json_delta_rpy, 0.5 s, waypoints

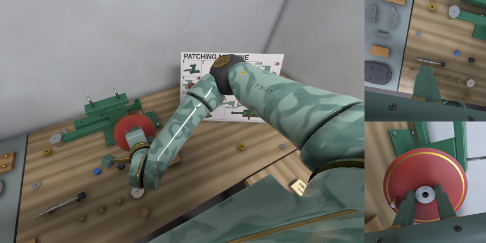R 453 -19 151, 87 0 -50, 50 0 87, 32. L 428 338 321, 20 -1 -98, 0 -100 1, 0. Base. Head -26 52. Camera 122 -33 603, 55 -27 -79, -44 -90 0

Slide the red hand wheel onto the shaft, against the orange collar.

{"right": {"position": {"x": 27.5, "y": 26.7, "z": -34.2}, "rotation": {"roll": 0.0, "pitch": -22.0, "yaw": 0.0}, "grip": 0.00}, "left": {"position": {"x": -0.5, "y": -0.1, "z": 0.2}}, "base": {"forward": 0.2, "left": -0.1, "turn_left": 0.0}}
